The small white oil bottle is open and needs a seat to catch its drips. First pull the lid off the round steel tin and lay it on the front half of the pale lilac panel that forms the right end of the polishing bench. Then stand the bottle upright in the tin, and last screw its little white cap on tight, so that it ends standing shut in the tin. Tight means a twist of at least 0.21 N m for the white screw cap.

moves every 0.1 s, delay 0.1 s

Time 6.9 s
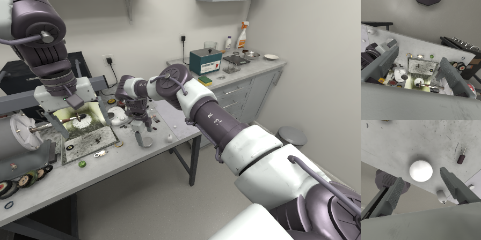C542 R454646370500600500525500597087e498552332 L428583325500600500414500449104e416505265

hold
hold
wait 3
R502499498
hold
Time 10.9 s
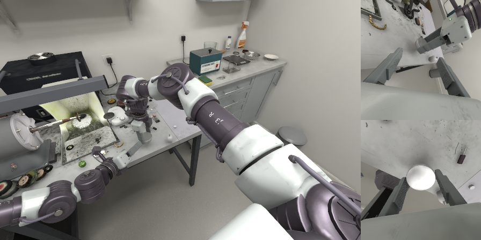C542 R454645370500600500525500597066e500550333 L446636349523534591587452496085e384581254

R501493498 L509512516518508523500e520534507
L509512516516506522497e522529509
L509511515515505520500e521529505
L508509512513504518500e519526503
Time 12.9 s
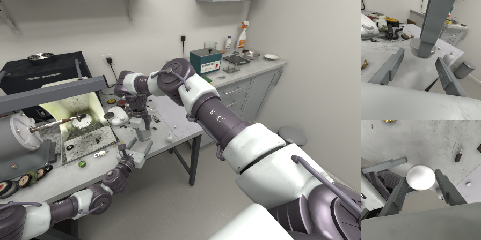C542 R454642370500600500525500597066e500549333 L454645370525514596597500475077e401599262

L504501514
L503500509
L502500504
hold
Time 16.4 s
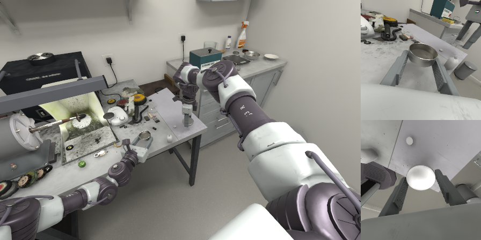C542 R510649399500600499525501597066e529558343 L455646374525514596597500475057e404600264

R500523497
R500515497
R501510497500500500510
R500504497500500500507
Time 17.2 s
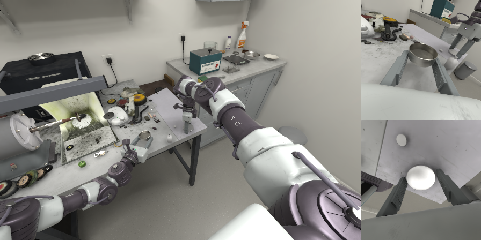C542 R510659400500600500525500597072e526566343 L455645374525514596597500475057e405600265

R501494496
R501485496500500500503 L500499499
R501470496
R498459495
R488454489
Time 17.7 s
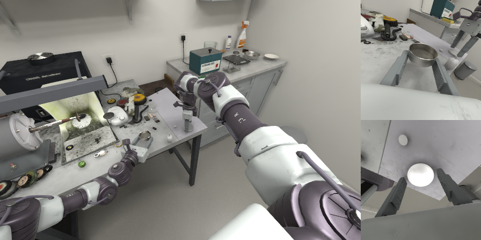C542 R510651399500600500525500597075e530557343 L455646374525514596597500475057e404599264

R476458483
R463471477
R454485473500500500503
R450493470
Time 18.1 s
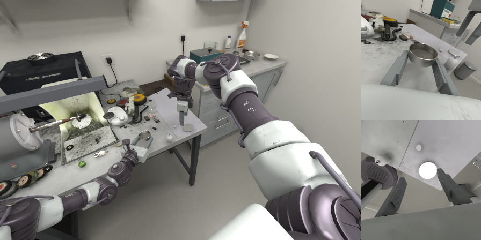C542 R498637394500600500525500597075e528547343 L455645374525514596597500475057e404600265

R450495471
R450495471
R450495471
R450495471
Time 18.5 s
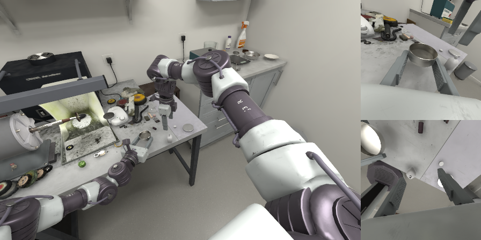C542 R475635381500600501525499597078e517546340 L455646374525514596597500475057e405600265

R451496472
R457502475
R465510479500500500497
R478518486
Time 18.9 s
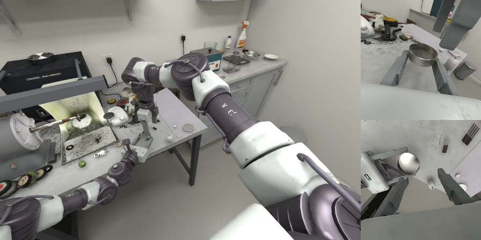C542 R459635373500600500525500597078e503548335 L455645374525514596597500475057e405600265

R490522493500500500496
R499519497
R501512499
R502506499
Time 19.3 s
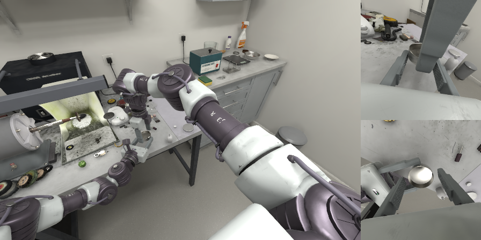C542 R454643370500600500525500597076e499553333 L455646374525514596597500475057e405599265

hold
hold
R501499497500500500474
hold
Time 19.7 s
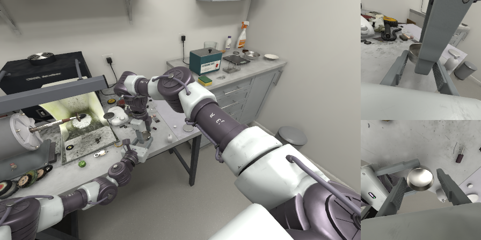C542 R454644370500600500525500597073e499554333 L455645374525514596597500475057e405600265

hold
hold
hold
hold
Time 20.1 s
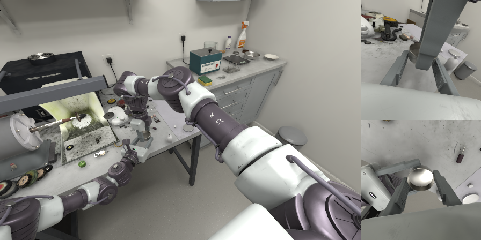C542 R454644370500600500525500597057e499554333 L455645374525514596597500475057e405600265

hold
hold
L500499499500500500512
hold
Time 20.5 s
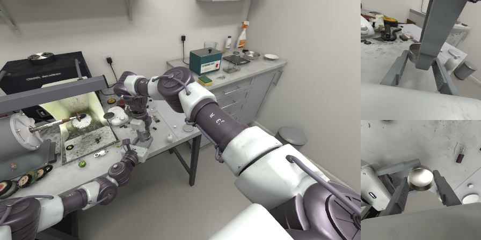C542 R454645370500600500525500597057e499554333 L455645374525514596597500475057e405600265

hold
hold
R502501498 L500499495
R502504497 L498499490499500501500
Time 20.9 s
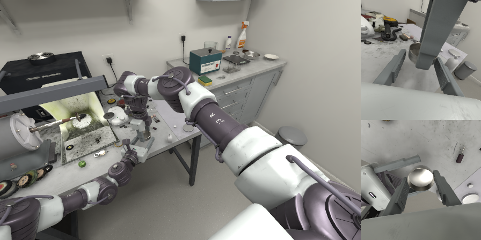C542 R454644370500600500525500597057e499554333 L455645374525514596597500475069e404599264

R503511496 L496500481498500501503
R503517495 L493500471497500501500
R504522494 L494501466496500501494
R504522494 L496500471496500501500e483492490
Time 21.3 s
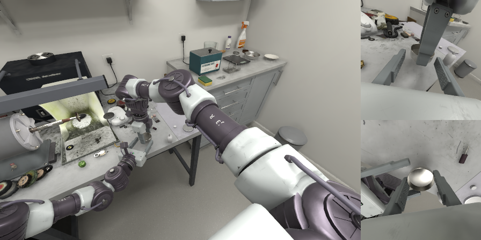C542 R455650369500600500525500597057e500558334 L453646365524518595597500475072e397597259

R503520495 L499501477497500501483e489493493
R503514497 L501501483498500501500
R502508497500500500512 L501500488
L501500494499500500500
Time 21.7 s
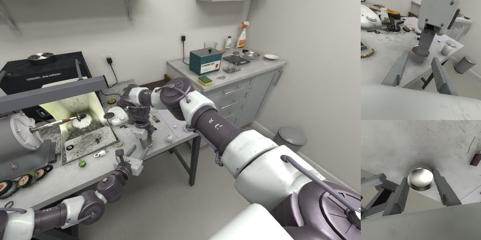C542 R456658368500600500525500597057e500562334 L452647356524522594597500475055e393596257

hold
hold
hold
hold
R502494498
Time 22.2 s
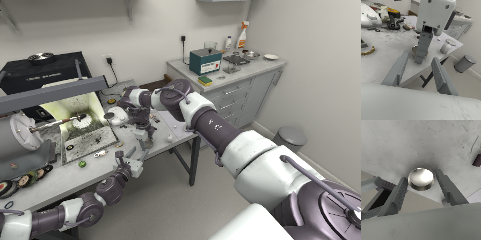C542 R456658368500600500525500597069e500562334 L452647356524523594597500475055e393596257

R502486498
R502475499500500501503
R504467499
R517466502500500500500
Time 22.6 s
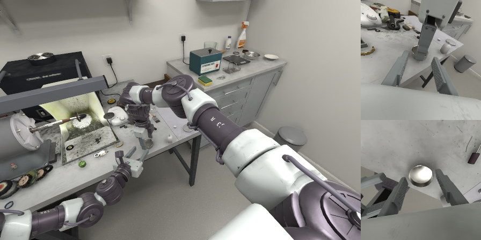C542 R456652368500600500525500597072e503556335 L452647356524523594597500475055e393596257

R530472505500500500489
R544485508
R549496509500500500485
R547501509
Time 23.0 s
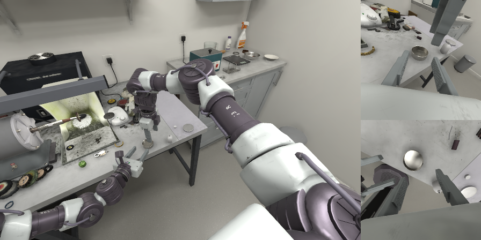C542 R469642371500600500525500597062e520550342 L452647356524523594597500475055e393596257

R539501508499500499497
R529501505
R518500502500500500500
R509500500
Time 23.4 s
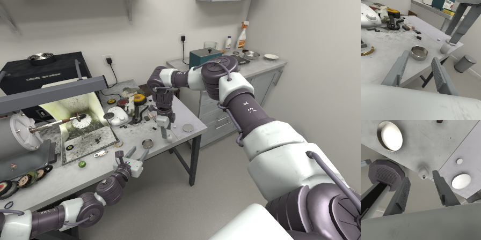C542 R484643375500600500525500597054e531550343 L452647356524523594597500475055e393596257

R503499499
hold
hold
hold
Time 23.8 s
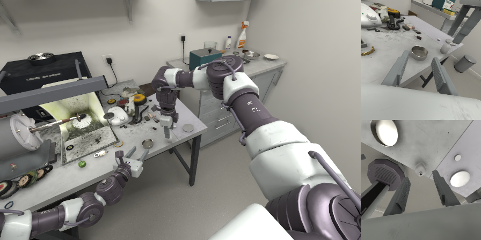C542 R485643375500600500525500597054e532550343 L452647356524523594597500475055e393596257

hold
R499499499
hold
hold
hold
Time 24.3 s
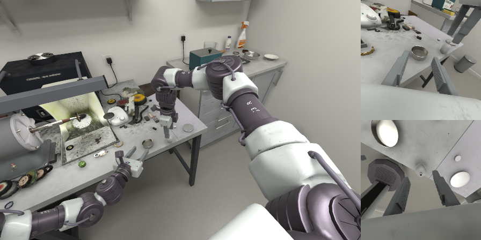C542 R484643375500600500525500597054e531550343 L452647356524523594597500475055e393596257

R500503499
R500509499500500500495
R500516499
R500521498500500500495
R500521498
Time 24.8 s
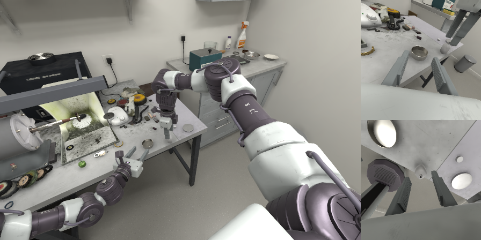C542 R484648375500600500525500597048e530554344 L452647356524523594597500475055e393596257

R500518498
R500513498
R500508498
R500503499
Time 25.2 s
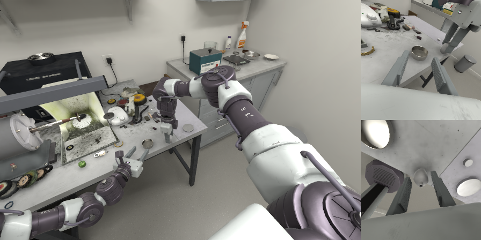C542 R484655375500600500525500597047e529558343 L452647356524523594597500475055e393596257

hold
hold
R500499498500500500471
hold
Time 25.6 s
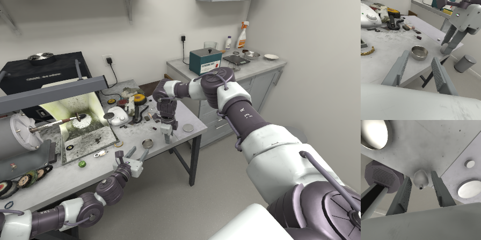C542 R484656375500600500525500597045e529558343 L452647356524523594597500475055e393596257

hold
hold
hold
hold
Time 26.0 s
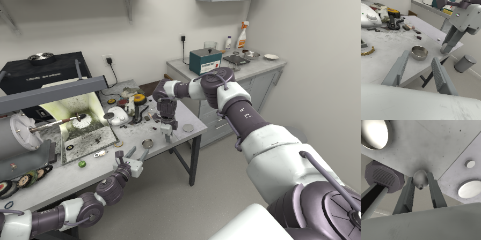C542 R484656375500600500525500597029e529558343 L452647356524523594597500475055e393596257

hold
hold
hold
hold
